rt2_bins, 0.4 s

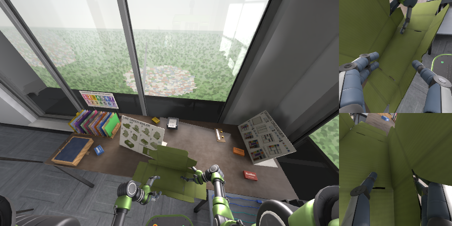R 441 -128 43, 51 78 -36, 82 -31 49, 60, tips 0 -52 153, 12 30 144, -12 21 147. L 328 67 118, 53 -57 -62, -83 -21 -52, 72, tips 0 45 145, 12 -44 147, -12 -44 147. Base. Camera 112 -2 974, 73 -2 -68, -2 -100 0

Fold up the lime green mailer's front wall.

0 128 128 128 128 128 128 134 128 128 128 128 128 128 128 128 128 102 80 104 121 103 135 108 128 128 128 128 128 128 128 128 128 128 128 128
